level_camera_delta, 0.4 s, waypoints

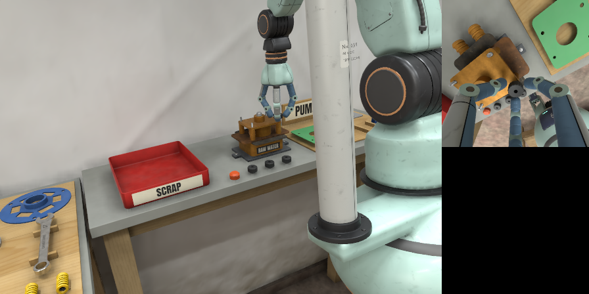R 141 297 937, 0 100 -1, 76 -1 -65, 33, tips 0 -24 146, 21 12 147, -21 13 147. Base. Camera 408, -3 38 92, 100 9 0

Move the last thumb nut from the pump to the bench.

R500500500500502500498t500503500i498499500m503499500 B500500500
